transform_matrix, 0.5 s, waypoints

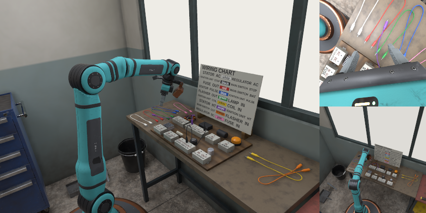R 653 -127 131, -8 31 -95, 97 25 0, 80. Base. Camera -547 -692 658, 83 40 -39, 40 -91 -10
matrix: -0.238 0.968 -0.084 0.653 0.917 0.252 0.309 -0.127 0.320 -0.003 -0.947 0.131; gripper: 0.080
base: 0.000 0.000 0.000

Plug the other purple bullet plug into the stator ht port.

matrix: 0.341 0.930 0.136 0.675 0.864 -0.367 0.346 -0.073 0.372 -0.001 -0.928 0.133
